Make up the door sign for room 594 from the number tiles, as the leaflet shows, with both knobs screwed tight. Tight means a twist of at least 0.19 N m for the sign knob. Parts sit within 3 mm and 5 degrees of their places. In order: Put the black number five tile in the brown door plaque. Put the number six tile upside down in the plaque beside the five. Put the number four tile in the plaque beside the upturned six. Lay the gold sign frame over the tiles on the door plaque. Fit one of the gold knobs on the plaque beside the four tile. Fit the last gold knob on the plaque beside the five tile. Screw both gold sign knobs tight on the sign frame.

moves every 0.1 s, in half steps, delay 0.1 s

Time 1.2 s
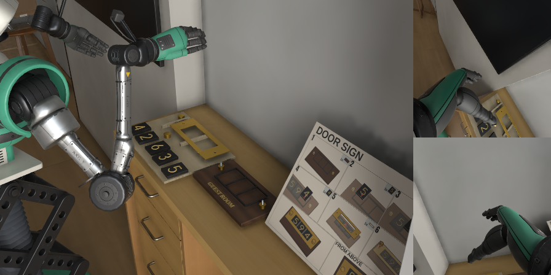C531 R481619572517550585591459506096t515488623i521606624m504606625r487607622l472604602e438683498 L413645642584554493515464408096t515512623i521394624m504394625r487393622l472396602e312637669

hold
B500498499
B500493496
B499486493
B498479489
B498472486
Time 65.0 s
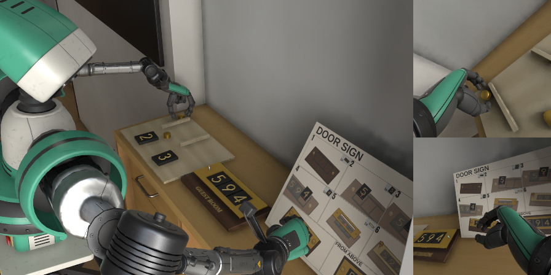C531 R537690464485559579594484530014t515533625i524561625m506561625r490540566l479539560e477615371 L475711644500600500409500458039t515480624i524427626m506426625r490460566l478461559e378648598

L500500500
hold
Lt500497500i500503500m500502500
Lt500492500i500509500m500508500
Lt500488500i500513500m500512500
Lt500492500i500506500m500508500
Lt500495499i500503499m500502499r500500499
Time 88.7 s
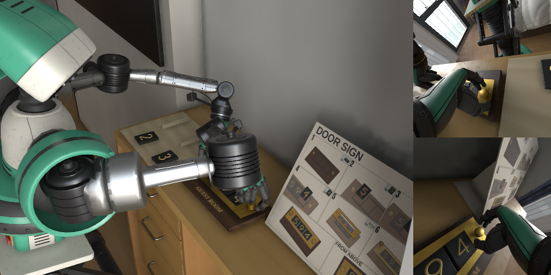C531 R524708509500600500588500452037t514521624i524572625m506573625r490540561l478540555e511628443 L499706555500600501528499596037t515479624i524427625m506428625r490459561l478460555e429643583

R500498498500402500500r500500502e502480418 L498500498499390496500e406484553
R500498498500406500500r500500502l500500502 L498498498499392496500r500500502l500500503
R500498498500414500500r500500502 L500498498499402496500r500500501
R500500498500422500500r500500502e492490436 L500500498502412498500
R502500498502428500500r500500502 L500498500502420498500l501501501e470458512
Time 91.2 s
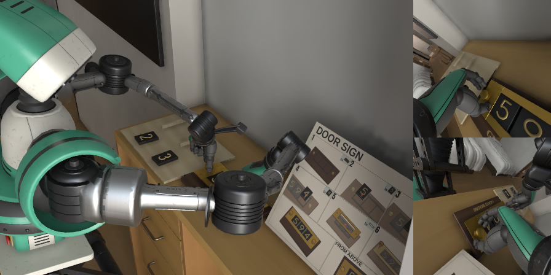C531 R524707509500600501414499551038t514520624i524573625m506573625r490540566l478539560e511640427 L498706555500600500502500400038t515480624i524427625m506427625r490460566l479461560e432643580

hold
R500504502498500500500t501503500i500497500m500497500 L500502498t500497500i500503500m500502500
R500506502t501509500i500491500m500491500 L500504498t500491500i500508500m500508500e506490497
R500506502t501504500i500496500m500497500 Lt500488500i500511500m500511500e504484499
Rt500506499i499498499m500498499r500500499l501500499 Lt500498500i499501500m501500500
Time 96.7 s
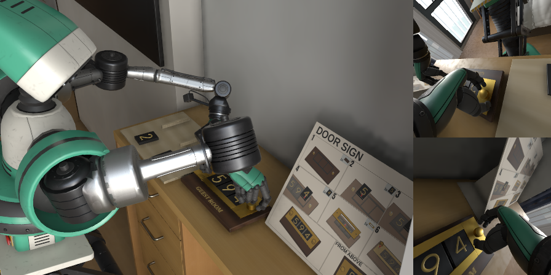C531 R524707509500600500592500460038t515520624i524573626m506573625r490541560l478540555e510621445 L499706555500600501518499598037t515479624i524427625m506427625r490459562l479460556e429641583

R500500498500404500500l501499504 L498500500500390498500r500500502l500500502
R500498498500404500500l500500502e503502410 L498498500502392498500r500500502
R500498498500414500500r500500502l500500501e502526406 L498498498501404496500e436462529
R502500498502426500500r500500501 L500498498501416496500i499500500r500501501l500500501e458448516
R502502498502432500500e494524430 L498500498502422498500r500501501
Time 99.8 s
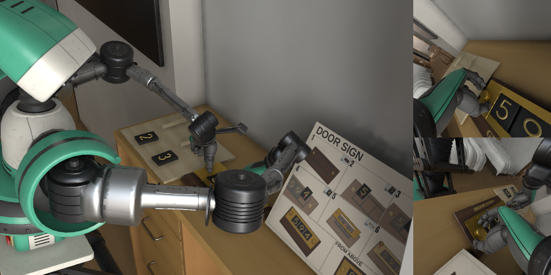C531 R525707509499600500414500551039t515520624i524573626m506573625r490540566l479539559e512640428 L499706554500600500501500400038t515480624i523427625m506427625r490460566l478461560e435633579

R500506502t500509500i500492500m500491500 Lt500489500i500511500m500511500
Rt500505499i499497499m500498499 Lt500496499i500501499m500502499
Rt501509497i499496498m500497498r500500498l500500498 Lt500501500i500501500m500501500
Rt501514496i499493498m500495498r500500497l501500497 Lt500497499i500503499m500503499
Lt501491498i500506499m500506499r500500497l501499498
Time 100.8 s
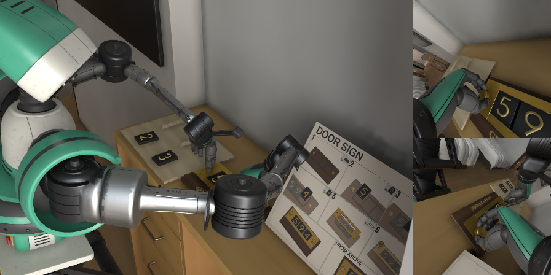C531 R525708509500600500424500565018t515530624i524563625m506563624r490540561l479540555e511640423 L499707554500600500484500401017t515470624i523437625m507438625r490460562l479460557e432632581

R498498500502592500500r500501497l500501498e489470433 L498500500500602500500r500500497l500500498e428474549
R498498500502588500500e490456451 L498500500498598500500
R498500500502580500500 L500500500498588500500m499505498r500499497l500499498
R498498500502570500500t504513497r499501499l500501498e495452485 L500502502498576500500e444488525
R498498500502564500500 L500502502498570500500
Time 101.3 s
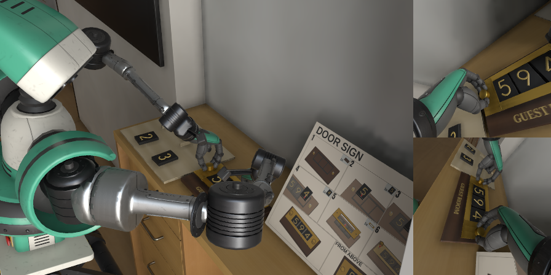C531 R525709509500600499491501600018t514530624i524562625m506563624r490540558l479541552e509631409 L498707554500600500415500447017t515470624i523438625m506438625r491460558l479460554e416627592

R498500500500562500500e499466506 L498502500498568500500r499499499l500499498
R498500502500564500500m500495498r500502499 L498502500498570500500
R498498502500566500500 L498504500498572502500e488468500
R500498502500564500500 L498504500498570502500r500498499
R500498502500558498500t505512496 L498502500498564500500
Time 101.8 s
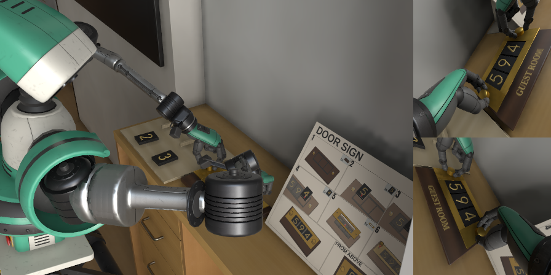C531 R524709509499600500547500588017t514531624i524563625m506564625r490542556l478542551e509626409 L498707554500600500400500508017t515470624i523438625m506438624r490459557l478458551e407622595

R500498502500552498500 L498502500500556500500e495520505
R500498502500550498500 L500504500500554500500e492552510
R501498504500552498500 L498504500498556502500e490572510
R500498502500562498500 L498504500498570502500e499586504
R500498502500574500500e512508561 L498504500498584502500e519586492
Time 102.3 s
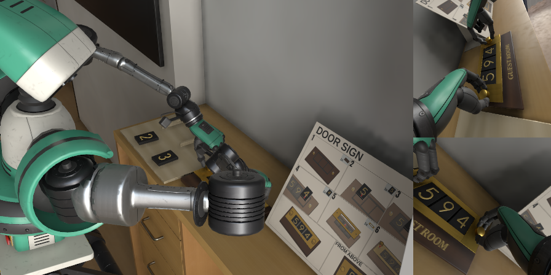C531 R524709509499600501582500557018t515531624i524563625m506564625r490543556l478542551e510629414 L499707554500600500418500557017t516470624i523438625m506439624r490457556l478458551e406628596

R501498504498584500500 L498504500498596502500
R501496504498594500500 L498504500498604502500
R500496502498600498500e502520591 L498504500498612502500
R500496502498604498500 L500502500498614502500
R500496502498604500500e492526583 L500502500499614504500t499487496m501503499e600504429
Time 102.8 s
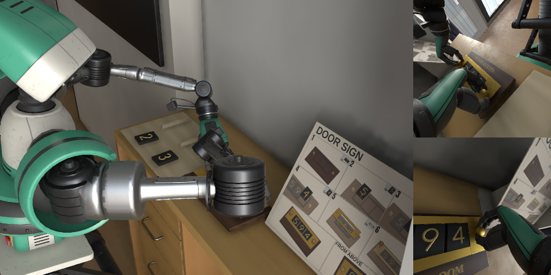C531 R524709509499600501599501484018t515531624i524563625m506564624r490543556l478542551e512633432 L499707555501600500488500599017t516470624i523437625m506439624r490457556l478458551e418642590

R500496502498602500500 L500500500501614504500e597492422
R500498502498602500500t505512497i498493498m499494498e484504574 L500500500500614502500
R498498500498602500500e482474575 L500498500502614502500
R498496500498594500500e482462565 L500498500503602504500
R498496500498578502500e483470550 L500498500503582504500
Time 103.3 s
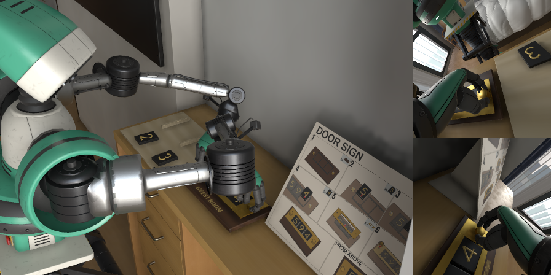C531 R524709509500600501548501412017t517531624i523564625m506563624r490543556l478542551e509635451 L499707555502600499578500563017t515470623i524437625m507438624r490457556l478458551e440642572

R500496502500552502500t501511497i499492498m500496498 L500498500502554502500
R500496500500524500500 L500498498502526502500
Re499494504
Rt500512497
hold
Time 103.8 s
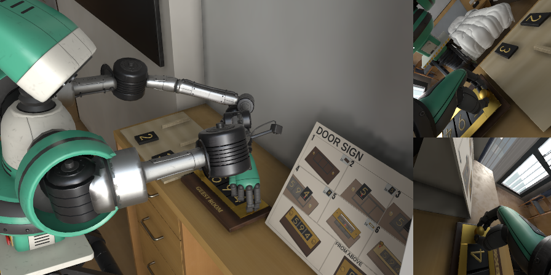C531 R524709509500600500509500400017t518531624i523564625m505562624r490543556l478542551e506632458 L499707554500600499597500525017t515469623i524437625m507437625r490457556l478458551e445641566

R498496500
hold
L498498500
Lt500489497i499508498m499505499
Rt499511496
hold
R498494500 L498496498
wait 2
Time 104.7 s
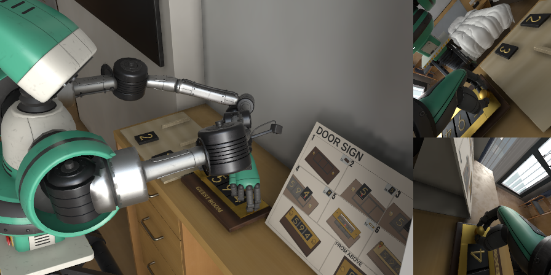C531 R524709509500600500510500400017t516531624i523564625m505563624r490543556l478542551e506631458 L499707554500600500597500525017t515470624i524438625m506438625r490457556l478458551e445641566

hold
R496494501500498500500t500505499i500496499m500498499 L500496498500498500500t500494499i499503499m500502499
R496494501500494500500t500501500i500499500m500499500 L500496498500494500500t500499500i500500501m500501500
R498492500500488500500t500499500i500501500m500501500 L498492498502490500500t500501500i500499500m500499500
R498490500500480500500t500498500i499501500m500501500 L498490498502482498500t500502500i500499500m500498500
R498492500500460500500t500498500i499501500m500502500 L498492498500460498500t500502499i500498499e487496519
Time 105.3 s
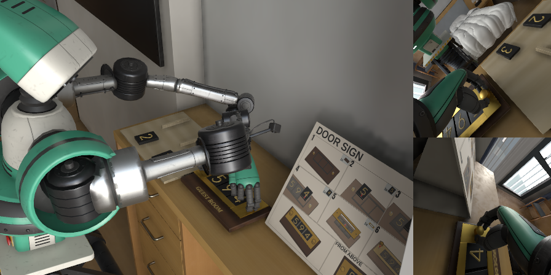C531 R524708510500600500514500401020t516530624i524566626m505564625r490543556l478542551e507630458 L499707554500600500596500529020t515471624i524436626m506437626r490457556l478458551e445641566

R500496500500440500500t500497500i500502500m500502500 L498498500500436500500t500502500i500497500m500497500e479502529
R500498500500420500500t499492500i500507499m500508500r500500503l500499503 L498502502500414500500t500508500i500491500m500491500r500502504l501502502
R500502498500408500500t499492500i500506499r500499504 L498504502502400498500i500492500r500501503l501503503
R500500498500404500500m501505500r500497505l501498506e509464451 L498500502502394498500t500505500r500502507l500502505e427500573
R498498498498404500500i500501500r500498505l500499503 L498500500500392498500t500501500l500501504
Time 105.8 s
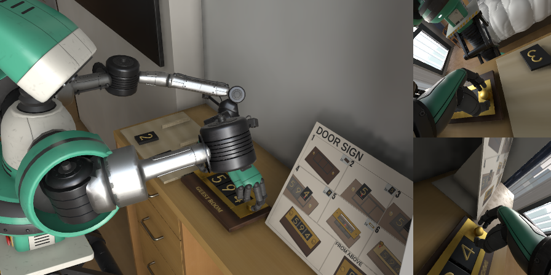C531 R524707510500600500566500425034t516523624i523572625m505572625r490542558l478541553e509625451 L499706554500600501562499578035t515479624i524428626m506429625r490458559l479460553e437642576

R498496498500404498500r500500504 L498500498500390498500r500500504e409492569
R500500498500404500500r500501503l500500502 L496502499500390498500r500500502l501500502
R500500498500404500500r500500502 L498498500499390496500r500500502e407482555
R500500498500406500500r500500502e504504414 L498500500501392496500l500500502
R498500498500414500500l500500502e502522408 L500498498501404496500r500500502l500500502
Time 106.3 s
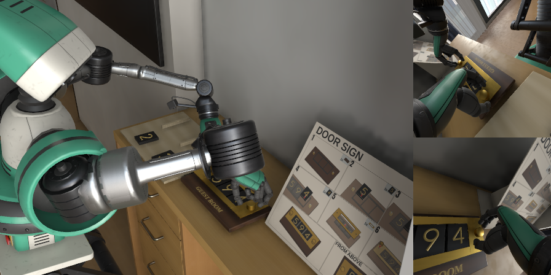C531 R524707509500600500600500503038t515521624i523574625m506573625r490541564l478540557e510617434 L498706554499600501470499595038t515480624i524427625m506427625r490459564l479461558e415639592

R502498498500424500500r500500501 L500498498500414498500e458454516
R504498499502432500500r500499501e494520430 L500498500500422498500
R502500500502438500500l501499501e493522442 L500498500502430498500
R502502498500444502500 L498498498502436498500r500501500e499452496
R504498499500446502500 L500496498500438498500
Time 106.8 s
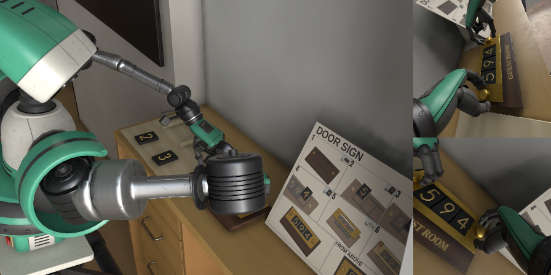C531 R524707509501600500579500561038t515521624i523574625m506573625r490540566l478540559e510622416 L498706554499600500415499553038t515480624i524427625m506427625r490459566l479461559e405628596

R502502498500444502500 L498500498500436498500
R502500500500444500500 L502498502502434498500
R502500500500444500500 L502498502502434498500e514510497
R502500500500444500500e500496500 L502498500500436498500
R502498500500446500500e502530489 L502496500502438498500
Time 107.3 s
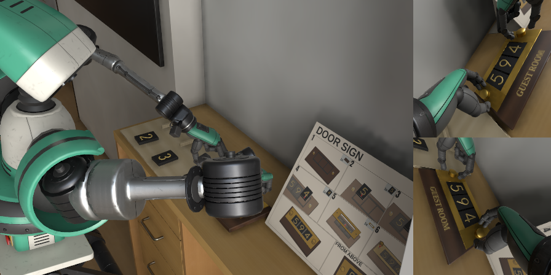C531 R524707509500600500534500594038t515521624i523574625m506573625r490540566l479539560e508618412 L498706554500600500400500493038t515480624i524427625m506427625r490460566l479461559e406626596

R502498500500446500500e502556479 L502498500502438500500
R502496500500444500500e501566484 L504494499502438500500
R500504498500432500500e504578501 L498502498500426502500
R500502498500416500500 L500500498500408500500
R502500500500404500500 L502498500502396500500e579520454
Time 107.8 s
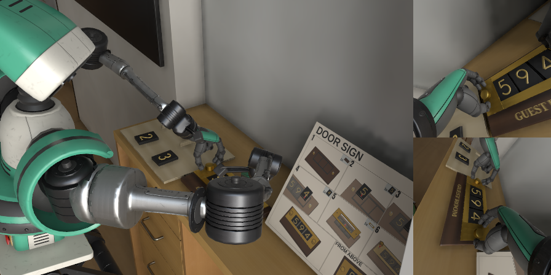C531 R524707509500600499484501599038t515521624i523574625m506573625r490540566l479539560e509632410 L498706554500600500420500439038t515480624i524427625m506427625r490460566l479461559e416628592

R502498502500402500500 L502498500502392500500
R498498502500412500500 L500498498502406502500
R498498500498428500500 L497498496500426502500e547520460
R498498500498454500500 L498498498500454502500
L498500498500480500500
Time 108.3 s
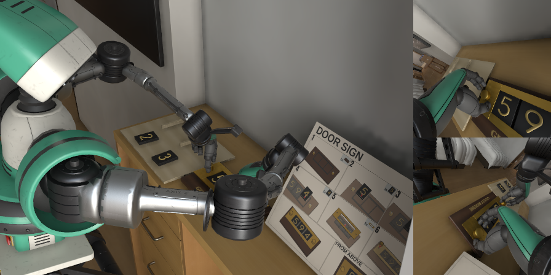C531 R524707509500600501419499559038t515521624i523574625m506573625r490540566l479539560e511640425 L499706554500600500492500400038t515480624i524427625m506427625r490460566l479461559e433634581

hold
hold
hold
hold
hold
hold
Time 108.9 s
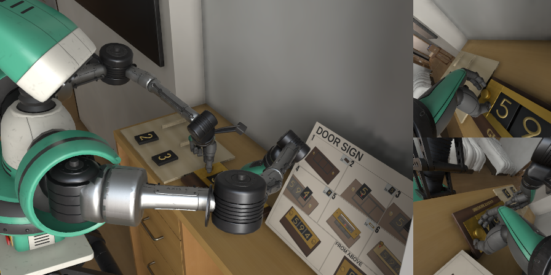C531 R524707509500600500414500552038t515521624i523574625m506573625r490540566l479539560e511640428 L498706554500600500501500400038t515480624i524427625m506427625r490460566l479461559e434635579

R502502500 L500498502
L502500502
R502502500500498500500
R500500500
hold
Li500501500m500501500
R500502498t500506500i500494500m500494500 L500502500t500494500i500507500m500507500
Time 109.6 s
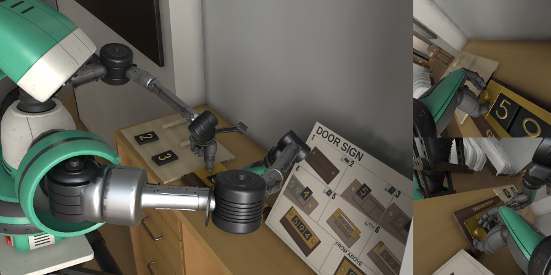C531 R525707509500600500414500551038t515521624i523574625m506573625r490540566l479539560e511640428 L499706554500600500501500400038t515480624i524427625m506427625r490460566l479461559e434635579

R500506498t500511500i500489500m500489500 L500506500t500489500i500512500m500512500
Ri500489500 L500508500t500489500m500507500
Rt500503500i500499500m500499500r500500499l500500499 Lt500497500m500505500
Rt500507498i500499499m500498499r500500497l500501498 Lt500501500i500501500m500502499
Rt501512496i499496498m500496498l501500497 Lt501496499i499503499m500504499r500500499l500500499
